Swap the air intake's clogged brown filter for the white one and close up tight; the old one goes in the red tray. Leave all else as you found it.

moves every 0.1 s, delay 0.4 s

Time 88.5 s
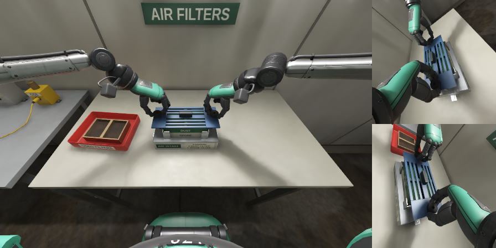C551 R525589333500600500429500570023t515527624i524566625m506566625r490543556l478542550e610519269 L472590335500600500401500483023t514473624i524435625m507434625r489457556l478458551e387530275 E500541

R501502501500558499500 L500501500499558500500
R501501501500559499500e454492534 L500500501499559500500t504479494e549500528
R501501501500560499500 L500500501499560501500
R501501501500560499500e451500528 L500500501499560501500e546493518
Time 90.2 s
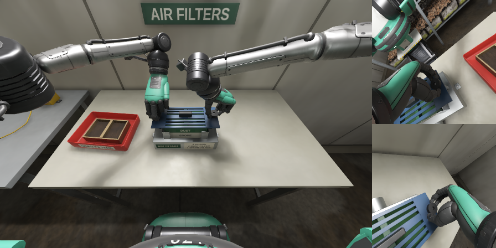C551 R525589334500600501585500553027t514524625i524565625m506566626r490543556l478542550e579516291 L472590334500600500509500600026t515474624i525433626m507432625r489457556l478458551e424532298 E500541

R500499500500448500500t501497500r500499505l501498506 L500500499501448500500m500496500r500502507l501502506
R499499499500442500500r500499503l501499503e547501471 L501499498501442499500l501501503e455500481
R499499498500440500500t500501500r500500502l500500502 L501499498501441499500r500500504l500500503
R500499498500440500500r500500502l500500502e544510466 L501500498500441499500r500500502l500500502e452496470
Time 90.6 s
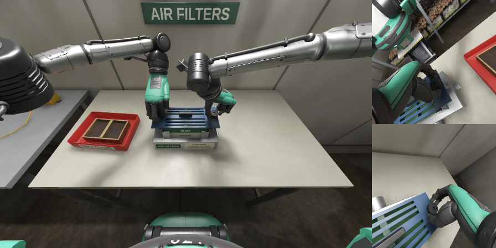C551 R525590333500600500582500558034t514521624i524570625m506570625r490542557l478541551e581516290 L472590334500600500502500600034t515478624i524429626m507428625r490458557l478459552e423532298 E500541

R500499499500444501500r500500502 L501500499500444499500r500500502
R500499500500450501500r500500502 L501499499501449499500
R500500501500454501500r500500502l500500502e516508484 L500500499501454499500l501500501e471491472
R500499501500457501500 L501499500501457499500r500500501
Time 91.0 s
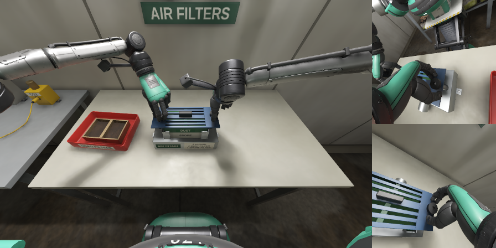C551 R525590333501600500517500599042t515518624i524575625m506575625r490541562l479540556e598517280 L472590334499600500431499572042t515482624i524424626m507424625r490459563l478460557e406532291 E500541

R500498501501460501500r500499501 L501499500501459499500
R500499500500461501500r500499501e504523503 L501500500501460500500e490478483
R500500500500462501500l501499500 L500500500500462500500
R501500500500462501500 L500499500500463500500
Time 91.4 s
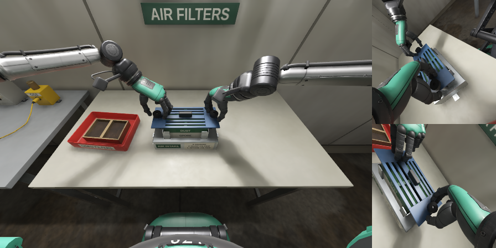C551 R525590333501600499446501584042t515518624i524575625m506575625r490541565l478540558e609521270 L472591334499600500400499506042t515482624i524424626m507424625r490459565l478460559e391530279 E500541

R500500501500462500500 L500500500500463500500e499489495
R499500500500461500500 L500500500501460500500e499504501
R499500500500458500500 L499500501501457500500e500519508
R500499500500454500500 L499498502502453500500i499500500
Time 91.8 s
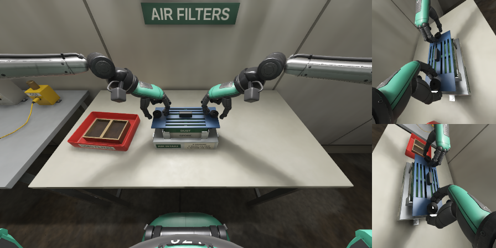C551 R525590333500600500410501543042t515518624i524575625m506575625r490540566l478539559e611528271 L472590334499600500413499452042t515482624i524424626m507424625r490459566l479460559e387522272 E500541

R500500500500449500500e465506529 L499499501501448500500e518509525
R500499501500444500500 L500498501501444500500
R499500500501442500500e452500530 L500499500501441500500e540496537
R499502499500441499500t500503500i500498500m500498500 L500500500501440501500t500497500i500504500m500503500e549489535
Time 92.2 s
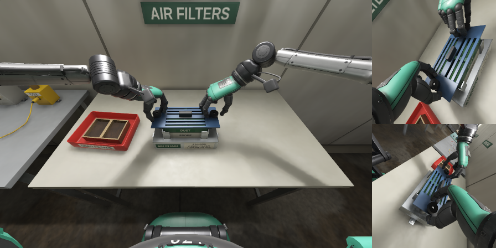C551 R525589333500600500401500487042t515518624i524575625m506575625r490540566l479539559e605533278 L472590334500600499451499413042t515482624i524424626m507424625r490459566l479460559e387522272 E500541

R500499501501441499500t500508500i500493500m500492500 L500499500500441501500t500491500i500506500m500509500
R501499501501445499500t500505500i499499500m500498500e460491514 L500498500500445501500t500490500i500506500m500507500e546495525
R500499500500465498500t502522494i499490498m500490497r500501498l500501499 L501499499500464501500t500496500i500506500m500506500
R500499499501486498500t500502500i500497500m500497500r499500500l500501500 L500498499500485501500t500496499i500504499m500502499
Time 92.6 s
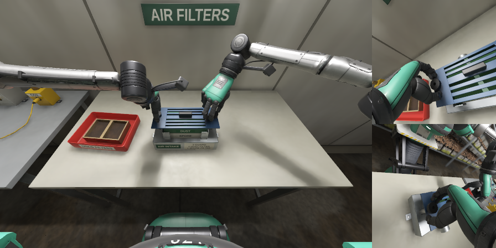C551 R525590333499600500438499422042t515518624i524575625m506575625r490540566l479539559e589536291 L472591334501600500526499404042t515482624i523424626m507424625r490459566l479460559e398524284 E500541

Rt500496501m500497501l500500501 Lt502480494i499510497m499509496r500500498l500500499
R500500499501504499500t501515496i499496499m500496499r499500500l500499500 L500500499499504500500t503470489i498513495m499514494r500500497l500500497e498495498
R501500500500524499500t504537485i498485495m500485493r500500497l500500497e513497496 L500500500499523500500t503469488i498513496l501500497e486488490
R501500500500545500500t507550472i497476491m499477488l501500497 L499500500499545500500t503468487i498514495m500514494r500500497
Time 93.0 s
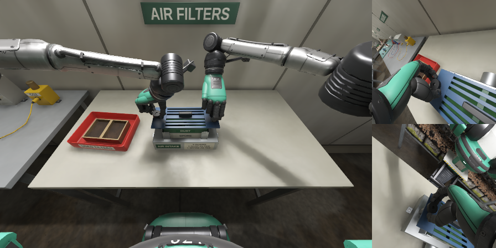C551 R525589333499600499505499400028t515527624i523569625m506569624r490540566l479539559e574533297 L472590334500600501583500445029t515476625i523431626m507432626r490459566l479460559e415522293 E500541

R501499499500557500500t507547474i497478491m499478489r501500497l501501497 L499500500499556500500t504465484i498516494m500516493r500500497l501499498
R500499499500559500500t507546475i497477491m500478489r500500497l501501498 L499500500500559500500t504462483i498517494m499517493l500500498
R500499499500560500500t506542479i497479492m502481491l501500498e549498472 L500501500500560500500t503466485i499515495m499515494r500500497l500500498
R500499499501559501500t505536484i497483495m502484493r500500497l500500498 L500501500500559500500t502469488i499513496m500513495l500500498
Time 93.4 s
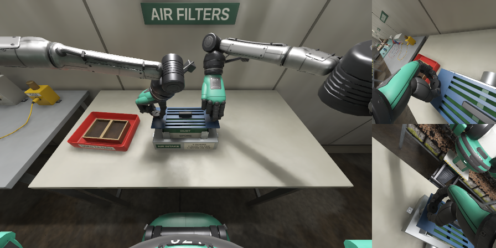C551 R525590333500600500494500400023t515527624i523566624m506566624r490540565l479539558e575533296 L473590334500600500577500437023t515473624i523435625m506434624r490459563l479460557e413519292 E500541

R500499500501555501500t504530488i497487496m503488495l500500498e541493468 L500501500499554500500t501473490i499511497m501510496r500499497l500499498
R500500500500550501500t503524492i498490497m502491497r500501497l500500498e523495481 L500502500499550500500t501477492i499509498m501509497l500499498e480508479
R500500500500546501500t502517495i499493498m501494498l500501498e525489474 L500502500499546499500t500481494i499508498m500508497r500499498
R500500500501543501500t501514496i498494498m501495498r500501498 L500502500499544499500t500482495i499507498m500507498r500499498l500499499
